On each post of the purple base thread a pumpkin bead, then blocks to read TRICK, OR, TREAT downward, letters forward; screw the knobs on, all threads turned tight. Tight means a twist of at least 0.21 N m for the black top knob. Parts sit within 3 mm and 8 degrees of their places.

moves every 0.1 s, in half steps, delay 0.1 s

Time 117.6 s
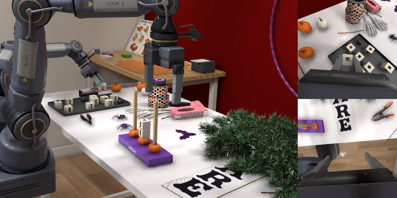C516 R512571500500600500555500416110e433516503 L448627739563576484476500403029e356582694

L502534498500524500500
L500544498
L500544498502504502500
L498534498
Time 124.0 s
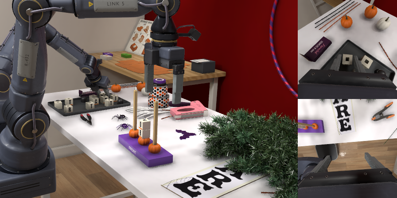C516 R512571500500600500555500416110e433516503 L448638741524577560593500463038e381544675

hold
hold
L500498498
L500498498500500500495
hold
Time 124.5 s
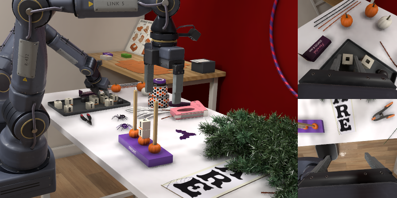C516 R512571499500600500555500416110e433516503 L447639741524577560593500463038e381545675

L498498498500500500495
L498498498500500500495
L498498500500500500495
hold
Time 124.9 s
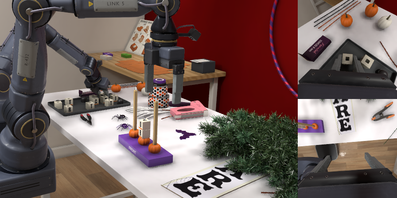C516 R512571500500600500555500416110e433516503 L447639741523577560593500463033e381545675

L498500500500500500495
L498500498500500500495
hold
hold
L498498500500500500495
